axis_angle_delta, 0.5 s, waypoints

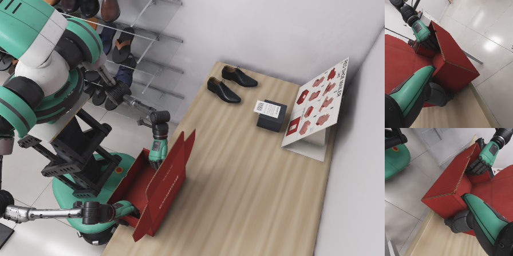R 480 -265 806, 30 -16 -94, 8 99 -14, 3, tips 13 41 123, 20 59 123, 4 59 124, -13 60 121, -28 58 109. L 490 6 809, 30 0 -95, -2 100 -1, 7, tips 13 -36 124, 21 -58 124, 4 -57 124, -12 -63 121, -27 -59 109. Base. Camera 864 -555 1952, -23 56 -80, 92 40 1

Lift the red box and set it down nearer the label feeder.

right position: 0.2 1.3 1.1; rotation: -0.72 0.61 -0.34 1.0; gripper: 0.0; thumb: 0.5 2.7 -1.3; index: 0.0 -1.0 -0.3; middle: 0.1 -0.9 -0.3; ring: 0.1 -0.2 -0.1; little: 0.0 -0.1 0.0
left position: 0.5 2.7 1.3; rotation: 0.70 -0.31 0.64 0.6; gripper: 0.0; thumb: 0.5 -2.4 -1.0; index: 0.0 0.8 -0.3; middle: 0.0 0.6 -0.3; ring: 0.0 0.1 0.0; little: 0.0 0.0 -0.1
base: 0.0 0.0 -0.1
